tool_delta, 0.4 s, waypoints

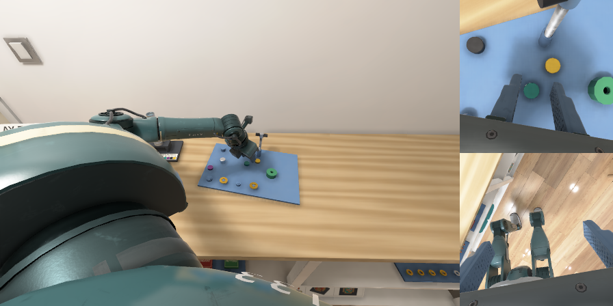R 377 159 19, 0 100 0, 69 0 -72, 110. L 72 504 540, 33 88 33, 72 -1 -70, 36. Base. Head 46 42. Camera 555, 0 67 74, 100 0 0

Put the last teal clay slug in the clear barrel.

R500500501 L490498515 B500501500 E496500
